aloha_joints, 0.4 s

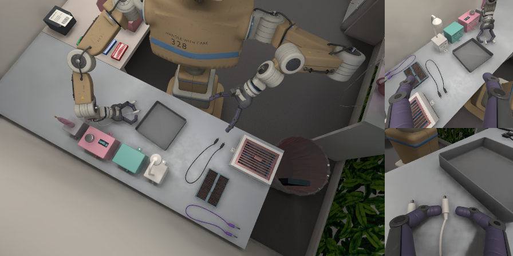R joints 73 38 -109 53 -66 55 79, 342 -266 2, -34 69 -64, 90 44 0, 22, tips 0 -20 130, 0 19 130. L joints 116 57 -83 139 -62 4 -147, 372 155 310, 43 -53 -73, -83 -55 -9, 126, tips 0 75 146, 0 -74 147. Torso joints 502. Base. Camera 656 79 1087, -25 -3 -97, -18 98 2
[2.017, 0.990, -1.454, 2.418, -1.078, 0.063, -2.573, 1.00, 0.000, 0.075, 0.146, 0.000, -0.074, 0.147, 1.272, 0.657, -1.903, 0.923, -1.146, 0.964, 1.371, 0.18, 0.000, -0.020, 0.130, 0.000, 0.019, 0.130, 0.502, 0.000, 0.000, 0.000]

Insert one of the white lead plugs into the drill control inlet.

[2.016, 0.989, -1.454, 2.415, -1.078, 0.063, -2.575, 1.00, 0.000, 0.075, 0.146, 0.000, -0.074, 0.147, 1.270, 0.654, -1.905, 0.916, -1.142, 0.964, 1.370, 0.11, 0.000, -0.015, 0.130, 0.000, 0.014, 0.130, 0.501, 0.000, 0.000, 0.000]
